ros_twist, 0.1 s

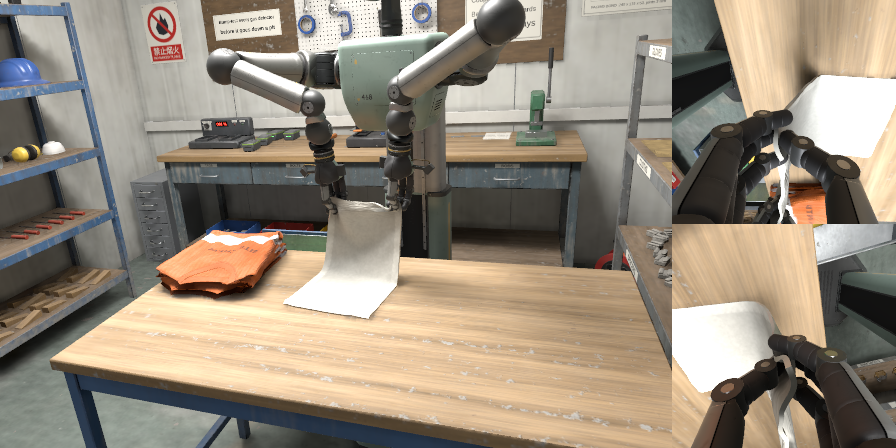R 325 -90 984, -5 11 -99, -100 0 5, 0, tips 0 -4 144, 23 -5 143, 0 12 149, -23 -4 144. L 328 108 1014, -5 -12 -99, 100 -1 -5, 0, tips 0 4 142, 23 -1 143, 0 -13 148, -23 -1 144. Base. Camera 1583 656 1449, -81 -48 -33, -49 87 -8

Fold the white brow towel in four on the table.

right_twist: {linear: {x: 0.000, y: 0.000, z: 0.000}, angular: {x: 0.00, y: 0.00, z: 0.00}}
right_gripper: {position: 0.000}
right_thumb: {thumb_x: 0.000, thumb_y: 0.000, thumb_z: 0.000}
right_index: {index_x: 0.000, index_y: 0.000, index_z: 0.000}
right_middle: {middle_x: 0.000, middle_y: 0.000, middle_z: 0.000}
right_ring: {ring_x: 0.000, ring_y: 0.000, ring_z: 0.000}
left_twist: {linear: {x: 0.000, y: 0.000, z: 0.000}, angular: {x: 0.00, y: 0.00, z: 0.00}}
left_gripper: {position: 0.000}
left_thumb: {thumb_x: 0.000, thumb_y: 0.000, thumb_z: 0.000}
left_index: {index_x: 0.000, index_y: 0.000, index_z: 0.000}
left_middle: {middle_x: 0.000, middle_y: 0.000, middle_z: 0.000}
left_ring: {ring_x: 0.000, ring_y: 0.000, ring_z: 0.000}
cmd_vel: {linear: {x: -0.166, y: 0.000}, angular: {z: 0.00}}
